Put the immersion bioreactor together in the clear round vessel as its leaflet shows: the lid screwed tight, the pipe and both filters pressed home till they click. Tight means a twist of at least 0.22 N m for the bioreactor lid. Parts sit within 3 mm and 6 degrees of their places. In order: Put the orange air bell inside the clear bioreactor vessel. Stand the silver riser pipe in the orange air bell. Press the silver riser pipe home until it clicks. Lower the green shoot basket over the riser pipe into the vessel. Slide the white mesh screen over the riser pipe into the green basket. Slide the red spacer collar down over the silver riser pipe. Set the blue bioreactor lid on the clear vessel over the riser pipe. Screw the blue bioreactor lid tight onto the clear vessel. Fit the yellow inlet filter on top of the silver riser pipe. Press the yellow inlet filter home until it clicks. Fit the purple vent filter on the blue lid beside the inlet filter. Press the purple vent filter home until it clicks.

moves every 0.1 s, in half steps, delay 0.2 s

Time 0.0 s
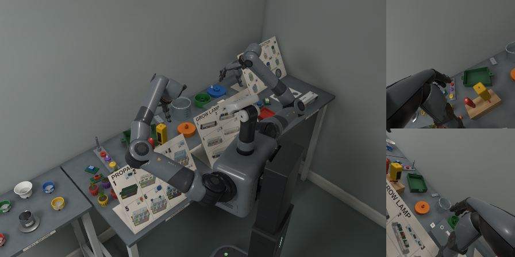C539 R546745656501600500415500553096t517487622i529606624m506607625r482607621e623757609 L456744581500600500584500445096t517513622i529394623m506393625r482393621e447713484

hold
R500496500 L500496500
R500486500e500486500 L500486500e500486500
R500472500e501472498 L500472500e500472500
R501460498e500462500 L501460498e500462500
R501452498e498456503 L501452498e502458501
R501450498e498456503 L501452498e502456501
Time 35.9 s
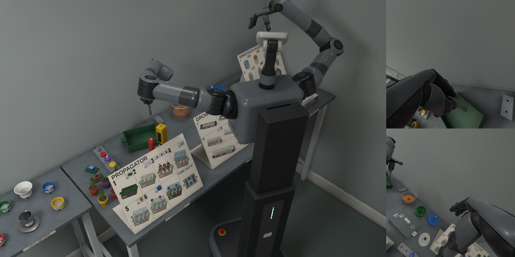C539 R589693705500600500427500569096t517487622i529606623m506607625r482607621e669696650 L435777659500600500600500493001t517462623i524442626m506447624r486457556e449698572

L509496504498502500500 B500500435
R508500500 B500500433
B500500436
L497500497i499511495 B500500445
B500500458
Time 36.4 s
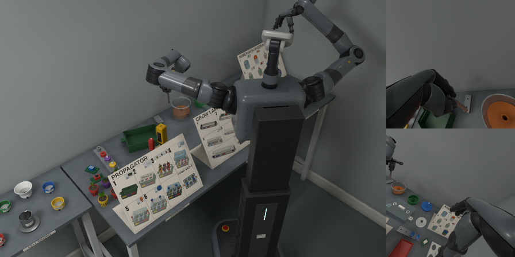C539 R623693699500600500445500583096t517487622i529606623m506607625r482607621e687696629 L463777689500600499595500470001t517462623i524442626m506447624r486457556e455698600

R493498499 B500500473
L495502498
R495500503 L495502498
Lt503488496i499511496
L497500499502500499500
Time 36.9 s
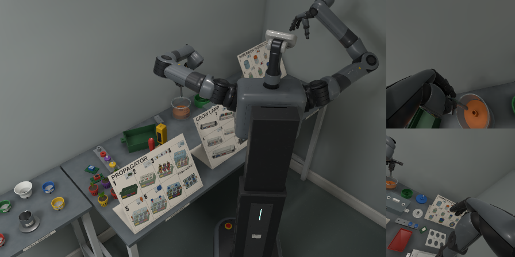C539 R639693692500600500455500589096t517487622i529606623m506607625r482607621e696696613 L478777701500600499591500459001t517463623i524442625m506447624r486457556e462698617

hold
Lt503487496i499512496
Lt503486495
Li499513495
Lm500502499
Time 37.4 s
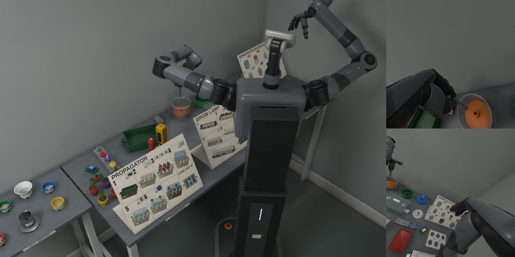C539 R638693693500600500454500589096t517487622i529606623m506607625r482607621e695696614 L477777701500600500592500460001t517462623i524442625m506447624r486457556e462698615

hold
E503500
E518502
E545506
E578510
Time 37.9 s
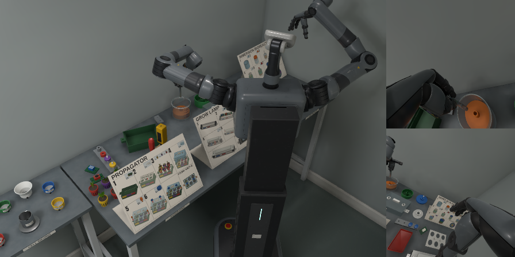C539 R638693693500600500454500589096t517487622i529606623m506607625r482607621e695696614 L477777701500600500592500460001t517462623i524442625m506447624r486457556e462698615

E609513
E631516
E642517
E641517
E627515
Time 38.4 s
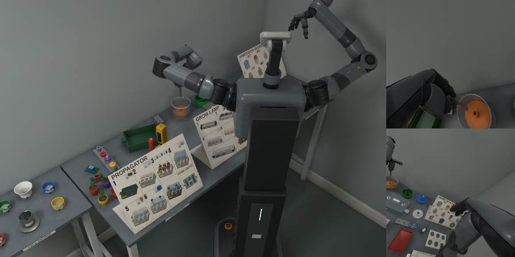C539 R638693693500600500454500589096t517487622i529606623m506607625r482607621e695696614 L477777701500600500591500460001t517462623i524442625m506447624r486457556e462698615

E602513
E569509
hold
hold
hold
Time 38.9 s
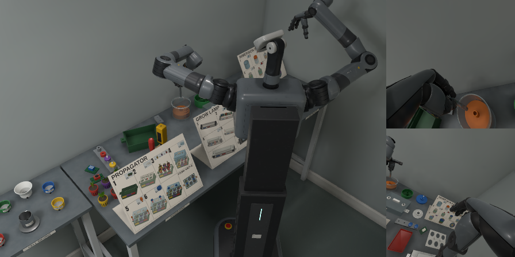C539 R638693693500600500454500589096t517487622i529606623m506607625r482607621e695696614 L477777701500600500591500460001t517462623i524442625m506447624r486457556e462698615

hold
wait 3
L502502497502500501500
L504508495506500502500t503485495i499514495m500501500
L504530495508500503500
L501552498506500502500i499514494
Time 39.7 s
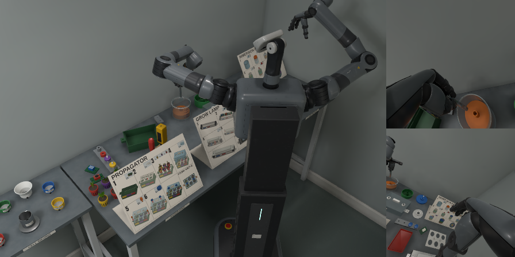C539 R638693693500600500454500589096t517487622i529606623m506607625r482607621e695696614 L477777701500600501591500460001t517462623i524442625m506447624r486457556e462698615

L500558500504500501500t504485494i499515494m500502499
L498550499503500502500
L500528500
hold
hold
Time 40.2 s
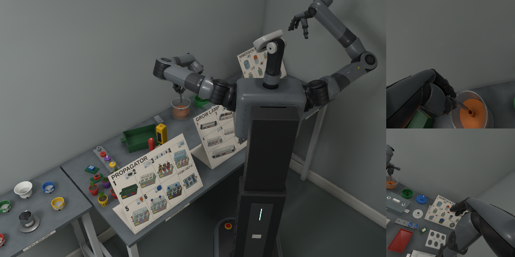C539 R638693693500600500454500589096t517487622i529606623m506607625r482607621e695696614 L478789700498600506591504460001t516462623i524443625m506447624r486457556e462702618

hold
hold
hold
L499514502496500502500
L498526503493500502500
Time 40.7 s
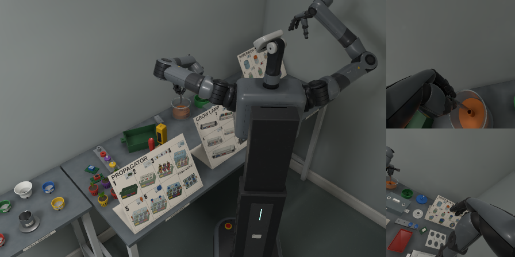C539 R638693693500600500454500589096t517487622i529606623m506607625r482607621e695696614 L478790700498600506591505460001t517462623i524443625m506447624r486457556e462702618

L499528502
L499524502
L500514500
hold
hold
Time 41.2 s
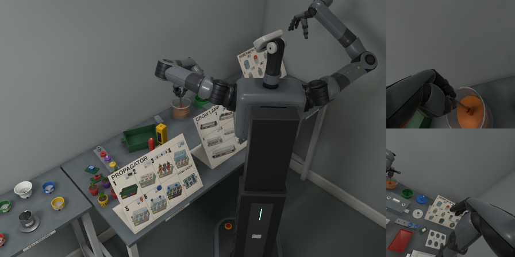C539 R638693693500600500454500589096t517487622i529606623m506607625r482607621e695696614 L477796701497600503591504459001t517462623i524443625m506447624r486457556e464705621

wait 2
L500504500499500502500
L500510500
L501512498
L501512498
L500516500
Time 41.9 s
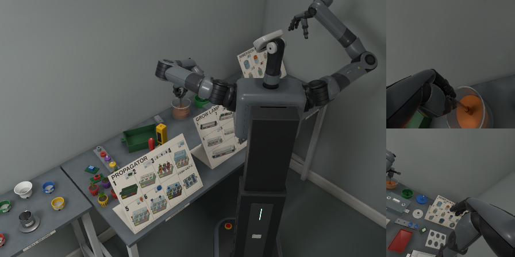C539 R638693693500600500454500589096t517487622i529606623m506607625r482607621e695696614 L477797701496600502591505459001t517462623i524443625m506447624r486457556e464706622

L500520500
L500522500
L500518500
L500510500
hold
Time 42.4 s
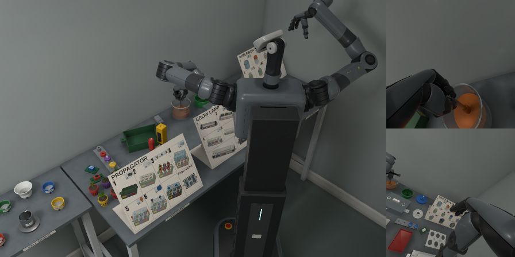C539 R638693693500600500454500589096t517487622i529606623m506607625r482607621e695696614 L477802701496600502591505459001t517462623i524443625m506447624r486457556e465708623

L500504497
hold
Lt503488496i499511495m500501500
Lt501496499i500504499m500501500
Lt500501500i500499500m500499500
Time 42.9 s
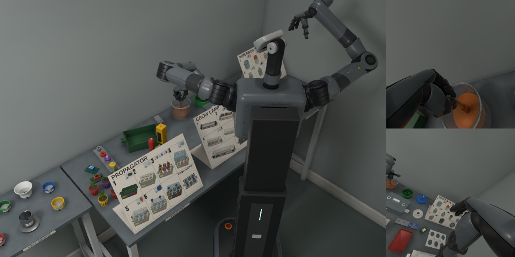C539 R638693693500600500454500589096t517487622i529606623m506607625r482607621e695696614 L477803701496600503591505460001t517462623i524443625m506447624r486457556e465709623

Lt500501500i500499500m500498500
Lt500502500i500498500m500497500
Lt500502500i500498500m500497500
Lt500506500i501495500m500492501r500501502
Lt500508500i501494499m500490500r500501505
Lt500506500m500492500r500501505
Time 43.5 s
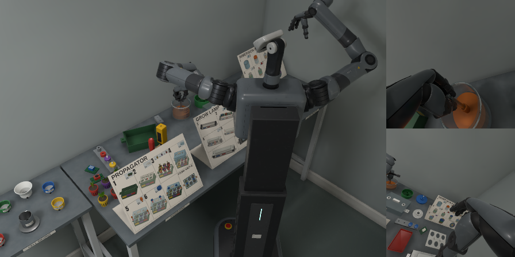C539 R638693693500600500454500589096t517487622i529606623m506607625r482607621e695696614 L477804701496600502591505459006t516465623i525439625m506444624r486457556e465709623

Li500498499m500496500r500501505
L500498500r500501505
L500486500i500500501m500499501r500501504
L500474500498500499500i500500501r500501504
L500468500498500496500
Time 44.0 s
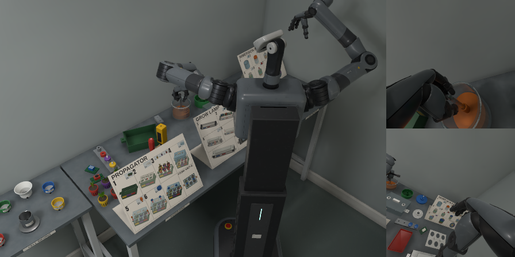C539 R638693693500600500454500589096t517487622i529606623m506607625r482607621e695696614 L477804701496600502591505459020t516472623i525434624m506435624r487459563e465709623

L501468498
L504470495498500496500
L507476490
L509484484
L513496482498500499500
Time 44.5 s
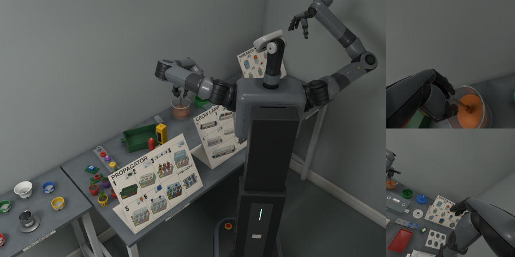C539 R638693693500600500454500589096t517487622i529606623m506607625r482607621e695696614 L478796700499600501591502459021t516472623i525434625m506434625r487460567e463705621

L508506489
L504512495
L501514498
L500512500
L498510499
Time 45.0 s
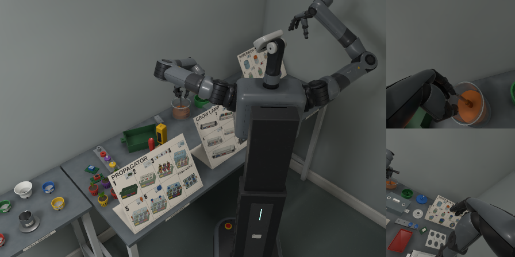C539 R638693693500600500454500589096t517487622i529606623m506607625r482607621e695696614 L480795697499600500591501459021t516472623i525434625m506434625r487460567e463704619

L498510499498500499500
Li500498500
hold
L498510499
L498516499i500497501
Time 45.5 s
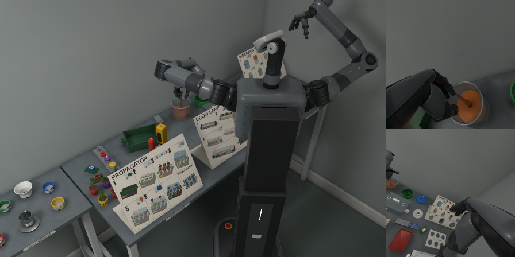C539 R638693693500600500454500589096t517487622i529606623m506607625r482607621e695696614 L480796697500600501591501460020t516472623i525436624m506434625r487460567e463705620

L498522499
L498528499i500496502
L497534498i500495502
L497538498i501493502
L498542499
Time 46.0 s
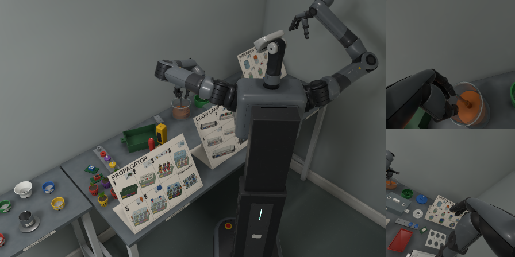C539 R638692692500600500454500589096t517487622i529606623m506607625r482607621e695696614 L480796698499600502592502460019t516472623i525438623m506434625r487460567e463705620

L498544499i501491503
hold
Li501489504
Li501488504
Li501487505
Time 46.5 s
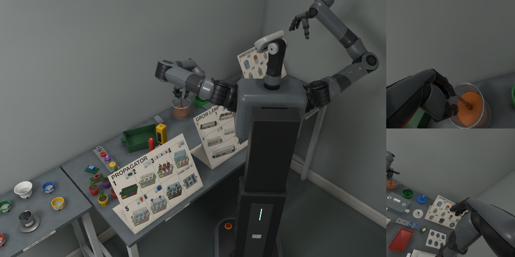C539 R638692691500600500454500589096t517487622i529606623m506607625r482607621e695696614 L479797698498600504592503460019t516472623i525439622m506434625r487460567e463706620

Li501486505
L498544499
L498552499i501485504
L497558500i501484503
L497562500i502483503
L496564502i502482503
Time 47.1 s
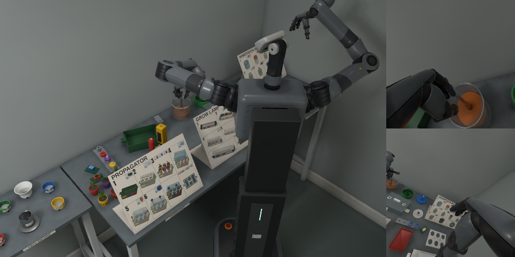C539 R639692691500600500454499589096t517487622i529606623m506607625r482607621e695696614 L480796698498600504592504460019t516472623i525438624m506434625r487460567e463706620

hold
L497560500i502481504
L498548499i502480504
L498534499i502479504
L498520499i502480503
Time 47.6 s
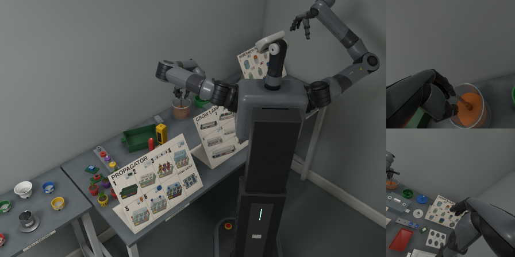C539 R639692690500600501454499589096t517487622i529606623m506607625r482607621e695696614 L480796698497600505592504460019t516472623i525438623m506434625r487460567e463706621

L496510499
L493508500
R494500505 Li501491501
L495510496497498498500i500497500
Li500500499
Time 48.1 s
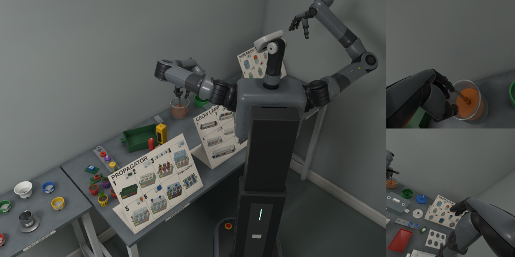C539 R638693693500600500455500589096t517487622i529606623m506607625r482607621e695696614 L481796698499600501591501459027t516472623i526423627m506434625r487460567e463705619

L494508498i500503499
L494500498i499506499
L498490499498502499500i499508499
L512486511498512499500i499509499e503488502
L525492524500522500500i499507499
